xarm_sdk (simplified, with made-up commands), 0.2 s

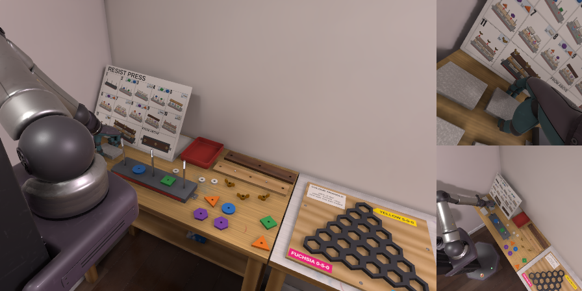R 485 338 19, 0 0 -100, 100 -5 1, 52, tips 15 13 124, 24 80 125, 7 80 125, -10 40 60, -21 40 55. Base. Camera -204 -398 700, 77 30 -56, 41 -91 8
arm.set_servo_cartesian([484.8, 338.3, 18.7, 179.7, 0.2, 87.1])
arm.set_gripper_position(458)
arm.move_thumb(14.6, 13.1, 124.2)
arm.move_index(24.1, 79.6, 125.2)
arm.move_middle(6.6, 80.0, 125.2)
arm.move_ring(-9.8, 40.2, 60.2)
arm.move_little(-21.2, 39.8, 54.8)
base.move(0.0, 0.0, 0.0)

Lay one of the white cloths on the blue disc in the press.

arm.set_servo_cartesian([484.8, 338.4, 18.8, 179.7, 0.2, 87.1])
arm.set_gripper_position(327)
arm.move_thumb(15.1, 23.4, 123.3)
arm.move_index(23.6, 73.8, 124.6)
arm.move_middle(6.5, 74.9, 124.3)
arm.move_ring(-9.9, 40.8, 58.5)
arm.move_little(-21.2, 40.8, 53.1)
base.move(-0.1, 0.1, 0.0)
